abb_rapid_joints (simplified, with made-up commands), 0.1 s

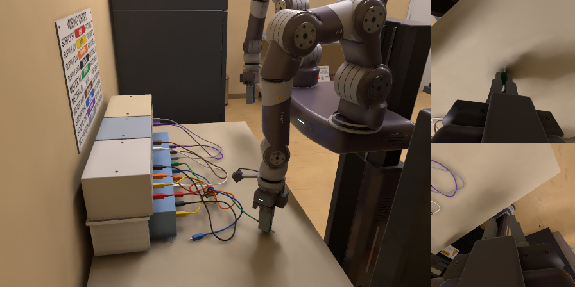R joints 68 27 12 131 -165 -20 126, 170 -413 962, 2 17 -98, -48 -86 -16, 30. L joints 11 19 68 96 -20 -5 149, 289 227 827, 2 -3 -100, 64 77 -1, 11. Torso joints 777. Base. Camera 551 933 1415, -15 -89 -43, -99 16 1
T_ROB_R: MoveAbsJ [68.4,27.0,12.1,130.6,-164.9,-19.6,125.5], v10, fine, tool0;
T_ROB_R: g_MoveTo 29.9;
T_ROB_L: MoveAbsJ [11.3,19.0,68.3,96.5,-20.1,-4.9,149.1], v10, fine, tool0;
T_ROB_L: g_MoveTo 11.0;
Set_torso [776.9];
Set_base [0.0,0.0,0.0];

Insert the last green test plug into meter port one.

T_ROB_L: MoveAbsJ [11.5,17.3,62.0,104.2,-23.3,-5.0,150.6], v400, fine, tool0;
T_ROB_L: g_MoveTo 0.0;
Set_base [0.2,0.0,0.0];
